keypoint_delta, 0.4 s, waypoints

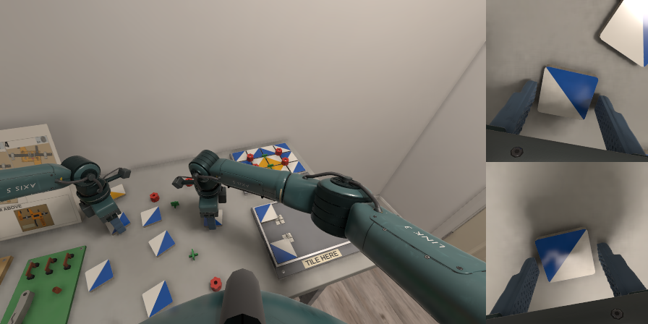R -92 551 362, -1 100 0, -6 -1 100, 66. L -382 553 343, -1 100 -1, 70 0 -71, 66. Base. Head 0 42. Camera 574, 0 67 74, 100 0 0

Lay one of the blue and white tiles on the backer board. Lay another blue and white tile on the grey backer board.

R500503500500500500500500500 L501502500500501501500500501 E500500
